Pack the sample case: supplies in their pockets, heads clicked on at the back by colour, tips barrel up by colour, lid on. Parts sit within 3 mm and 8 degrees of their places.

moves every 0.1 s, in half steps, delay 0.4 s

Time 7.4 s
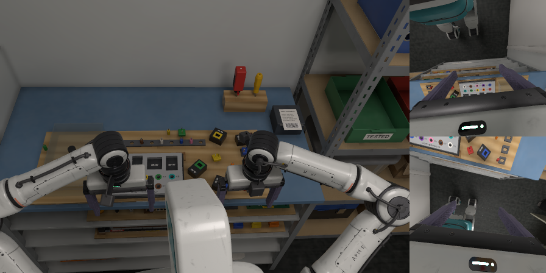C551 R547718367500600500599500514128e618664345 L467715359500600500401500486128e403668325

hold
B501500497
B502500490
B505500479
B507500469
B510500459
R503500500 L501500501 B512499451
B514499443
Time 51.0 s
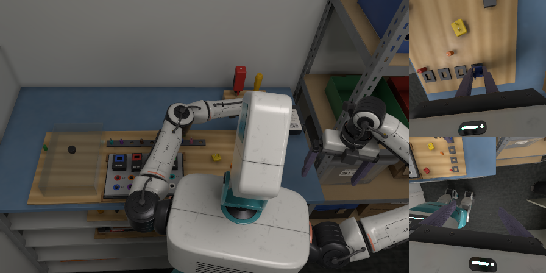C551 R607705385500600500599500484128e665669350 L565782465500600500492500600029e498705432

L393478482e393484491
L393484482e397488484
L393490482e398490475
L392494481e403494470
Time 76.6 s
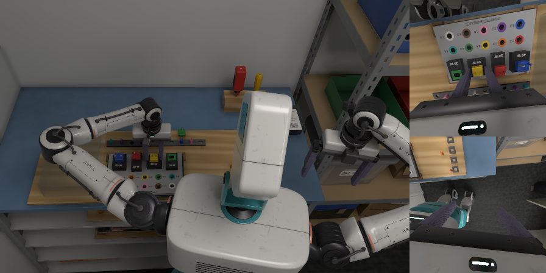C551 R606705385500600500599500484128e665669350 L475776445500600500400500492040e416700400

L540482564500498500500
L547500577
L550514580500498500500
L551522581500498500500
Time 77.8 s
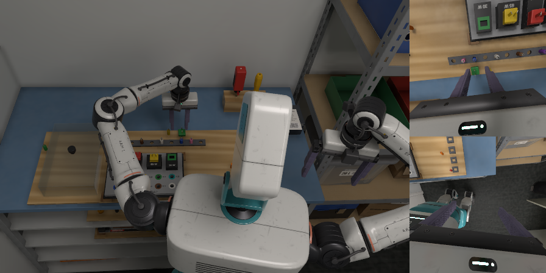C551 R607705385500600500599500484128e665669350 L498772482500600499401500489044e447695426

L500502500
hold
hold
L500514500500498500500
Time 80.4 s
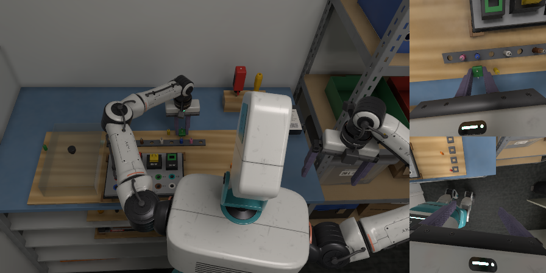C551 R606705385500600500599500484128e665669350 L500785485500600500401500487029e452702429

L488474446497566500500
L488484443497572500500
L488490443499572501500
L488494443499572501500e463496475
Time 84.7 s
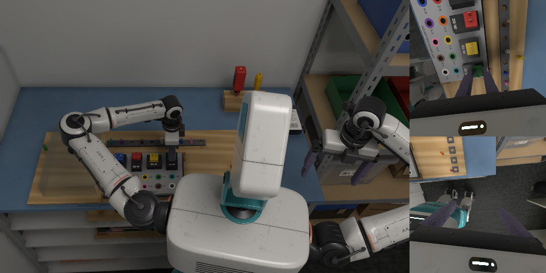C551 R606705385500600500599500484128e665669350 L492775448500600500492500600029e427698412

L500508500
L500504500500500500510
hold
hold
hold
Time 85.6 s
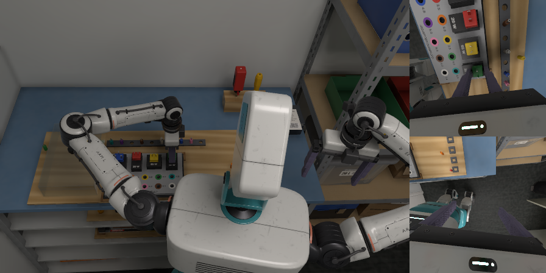C551 R606705385500600500599500484128e665669350 L492776448500600500492500600039e427699412

L557458479500500500488e535468522
L580478472
L593494465
L597504464
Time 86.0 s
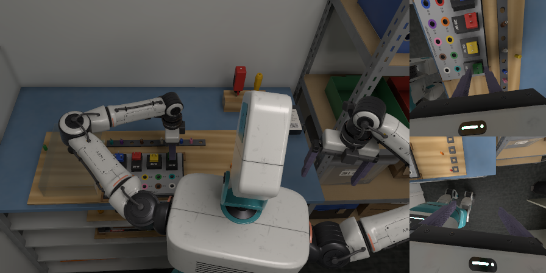C551 R606705385500600500599500484128e665669350 L493769447500600500492500600039e427696412

L597510464
L597516464e585490538
L597520464e588490533
L600522464e592498529
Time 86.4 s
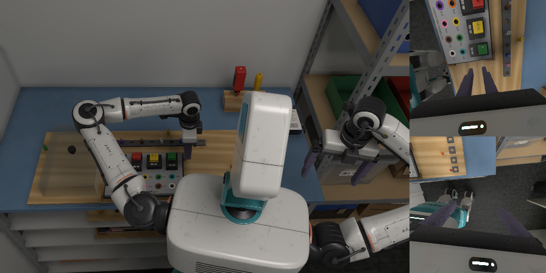C551 R607705385500600500599500484128e665669350 L509764441500600500492500600027e438691419

L597524464e595502523
L597522464
L595522466
L582522470
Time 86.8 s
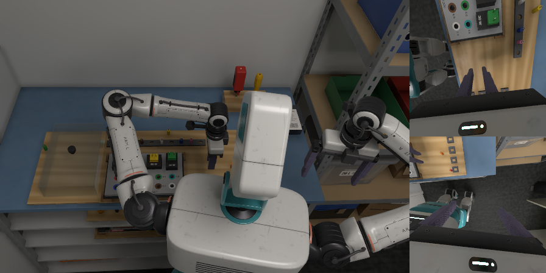C551 R606705385500600500599500484128e665669350 L531767433499600500492500600027e457689428

L563522477
L537518484
L516516493
L504510499
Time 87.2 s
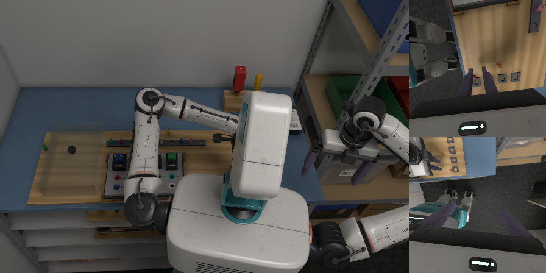C551 R606705385500600500599500484128e665669350 L552772425499600500492500600027e480690432

L500506500
hold
hold
hold
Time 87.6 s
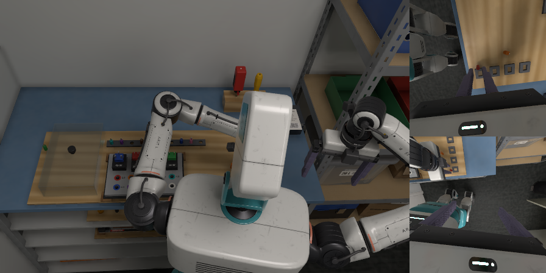C551 R607705385500600500599500484128e665669350 L562776422500600500492500600027e489693432

L499510501
L499522501
L499530501e504510502
L500530500e504510502
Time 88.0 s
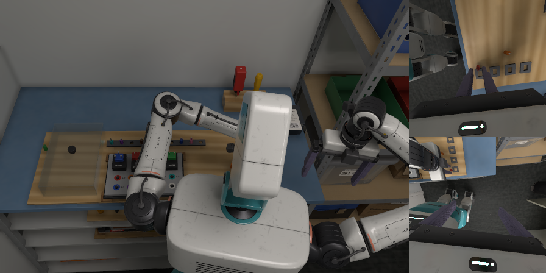C551 R606705385500600500599500484128e665669350 L562777422500600500492500600027e489693432

L500520500e501508501
L500510500
L500504500
hold
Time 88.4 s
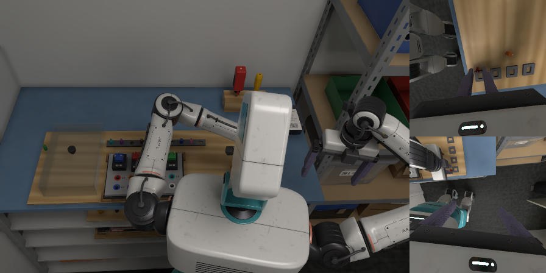C551 R606705385500600500599500484128e665669350 L562783422500600500492500600027e490696433

hold
L500500500500500500473
hold
hold
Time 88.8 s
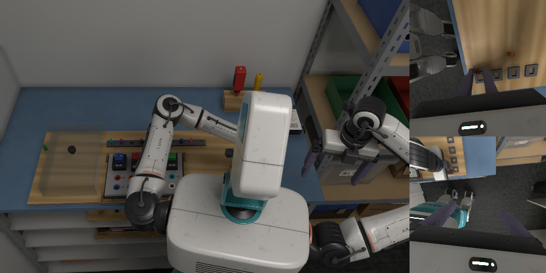C551 R606705385500600500599500484128e665669350 L562784422500600500492500600027e490696433

hold
hold
hold
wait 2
L497478500
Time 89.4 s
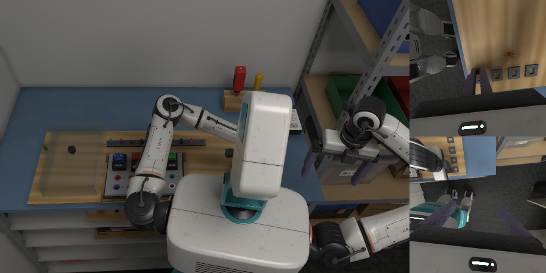C551 R606705385500600500599500484128e665669350 L562784422500600500492500600012e490696433

L490458501
L463460502
L436474502
L412484503e414482496
L397488504e399482488
L392494502
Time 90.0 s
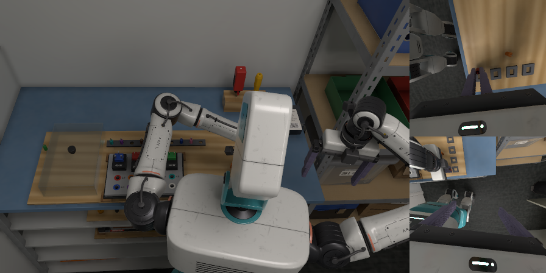C551 R607705385500600500599500484128e665669350 L561779422500600500492500600011e488694433

L391496503
L389498505
L391500503
L391500503e393508444
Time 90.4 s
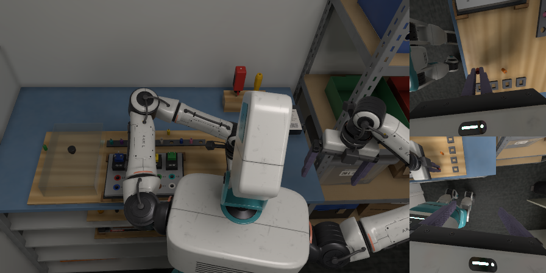C551 R606705385500600500599500484128e665669350 L542775423501600500492500600011e469690431

L391502503e396510433
L391502503e402520425
L389502505e407528415
L389502505e415532407
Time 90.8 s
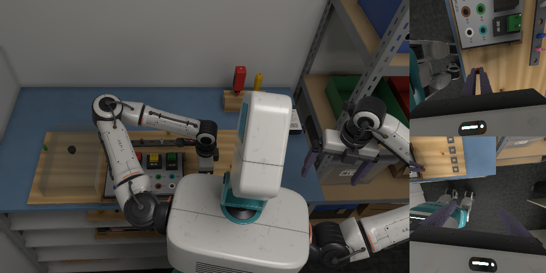C551 R606705385500600500599500484128e665670350 L518774423501600500492500600011e444692424

L391502503
L390502502
L388502503
L389500505
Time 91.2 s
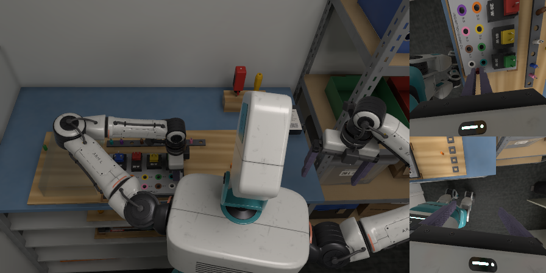C551 R606705385500600500599500484128e665669350 L491775424501600500492500600011e417699400

L389502505
L395502505
L408502504
L435502503
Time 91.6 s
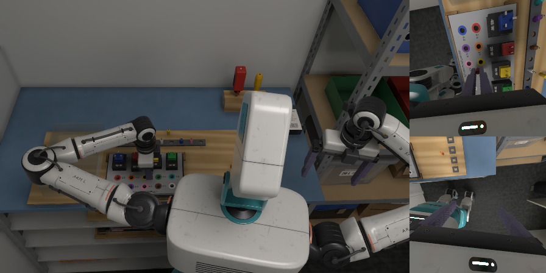C551 R606705385500600500599500484128e665669350 L470775424501600500493500600011e407706382

L462502503e501514483
L483502502
hold
L500502500
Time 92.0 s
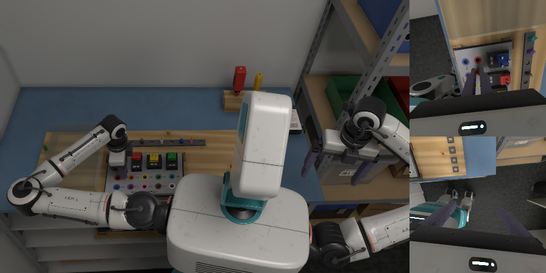C551 R606705385500600500599500484128e665669350 L448775425501600500493500600011e403714364

L500502500
L500502500
hold
hold
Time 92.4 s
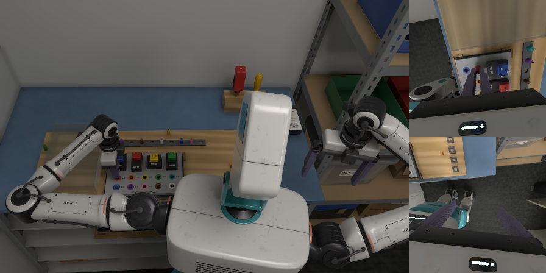C551 R606705385500600500599500484128e665669350 L443776425500600500492500600011e403715362

L500504500
L501508501
L500512500
L500514500
L500516500
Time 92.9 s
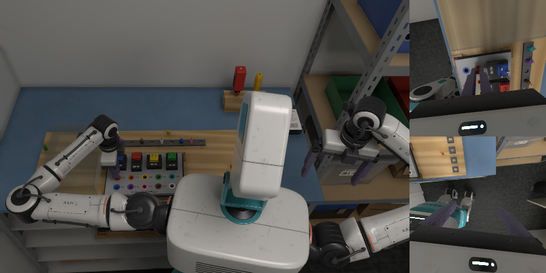C551 R606705385500600500599500484128e665669350 L443776425500600500492500600011e403715362

L500516500
L500512500
L500506500
L500502500
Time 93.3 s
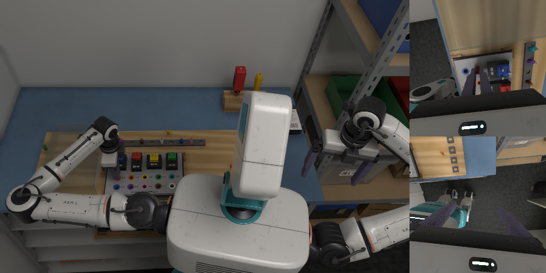C551 R606705385500600500599500484128e665669350 L443779425500600500492500600011e403715362

L500502500
hold
hold
L500502500500500500510
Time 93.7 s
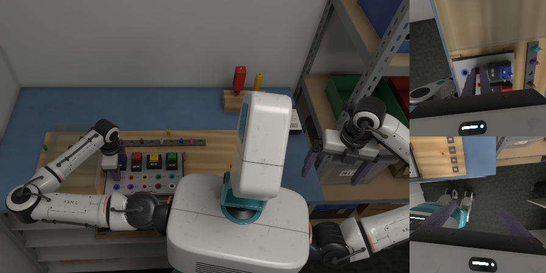C551 R606705385500600500599500484128e665669350 L443781425500600500492500600011e403715362

hold
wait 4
L500490500
L500470500
L510458502
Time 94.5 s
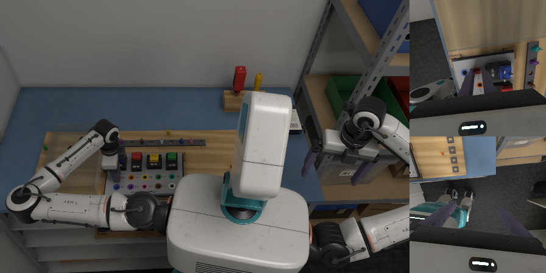C551 R606705385500600500599500484128e665669350 L443781425500600500492500600021e403715362

L527456505
L551462510500500500506
L580470515
L600478519
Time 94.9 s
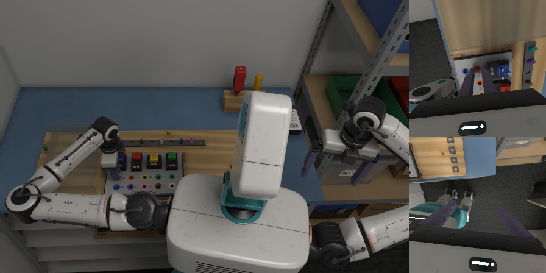C551 R606705385500600500599500484128e665669350 L443777425500600500492500600021e403715362

L607484521e532446599
L607488521e542446600
L605490522e553448598
L610496521
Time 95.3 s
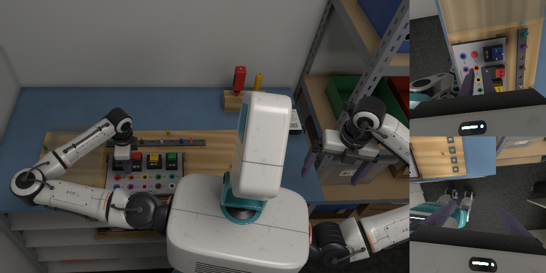C551 R606705385500600500599500484128e665669350 L457769428500600501492499600026e404710372

L608496522
L608498522
L608504522
L608508522e590480570
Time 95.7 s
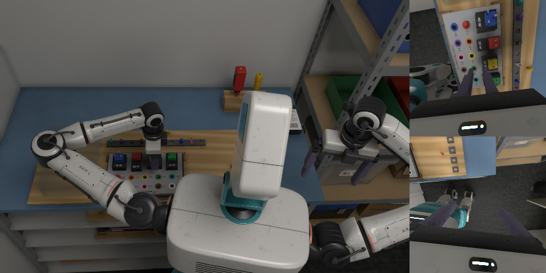C551 R606705385500600500599500484128e665669350 L481767432499600500492500600027e413699395

L608512522e597484563
L608516522e597492554
L608516522
L607518523
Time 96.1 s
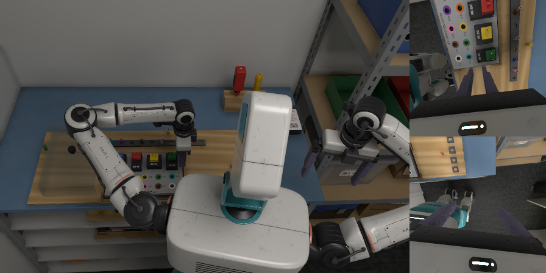C551 R606705385500600500599500484128e665669350 L505767437499600500492500600027e431692414

L605518525
L597518522e594510522
L581518520e577510513
L555518515e554512507
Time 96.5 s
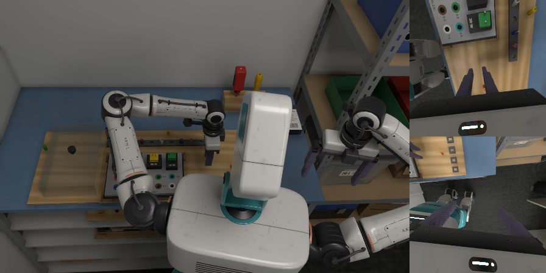C551 R606705385500600500599500484128e665669350 L529770441499600500492500600027e454690427

L528516509
L508510506
L501506504
L500504503
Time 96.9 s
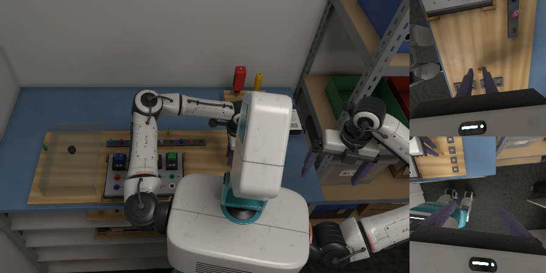C551 R607705385500600500599500484128e665669350 L548775445499600499492500600027e475692432

hold
hold
hold
L499510501
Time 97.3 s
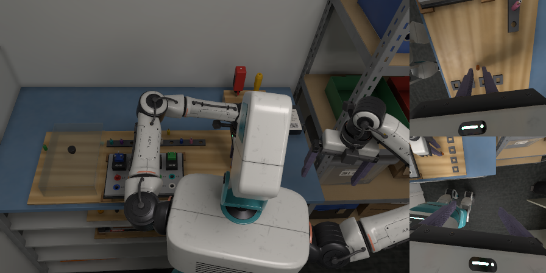C551 R606705385500600500599500484128e665669350 L551777446500600500492500600027e478694433

L499522501
L499528501
L499530501
L500522500
L500510500
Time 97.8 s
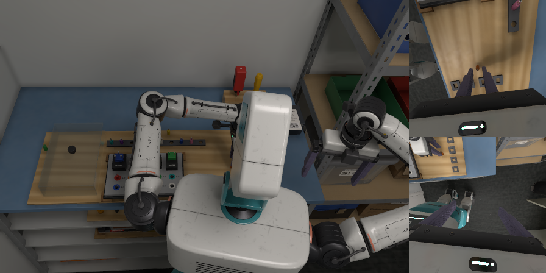C551 R606705385500600500599500484128e665669350 L551778446500600500492500600027e478695433

hold
L500502500
L500500500500500500473
L500500500
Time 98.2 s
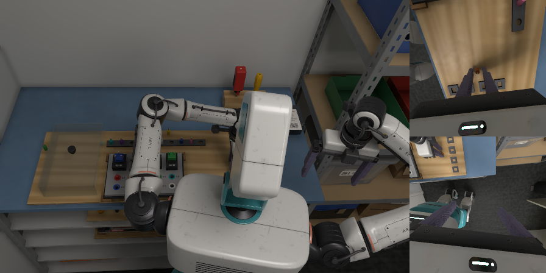C551 R606705385500600500599500484128e665669350 L550784446500600500492500600027e479698434

hold
hold
hold
hold
hold
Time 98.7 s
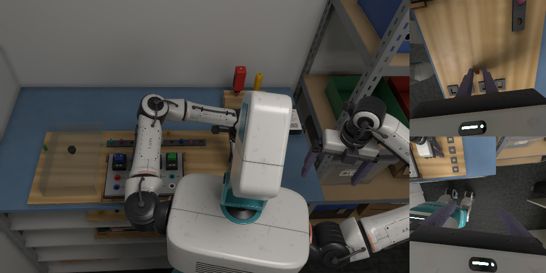C551 R606705385500600500599500484128e665669350 L550784446500600500492500600027e479698434

hold
L500494500
L497486500
L485482498
L466480493
L437478485e438476489
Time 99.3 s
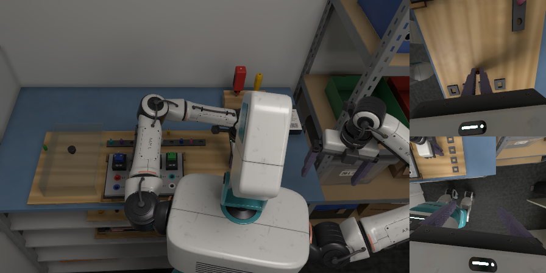C551 R606705385500600500599500484128e665669350 L550784446500600500492500600012e479698434

L411478481e416478483
L402478480e403484475
L399476480e401486467
L397478478e402490460
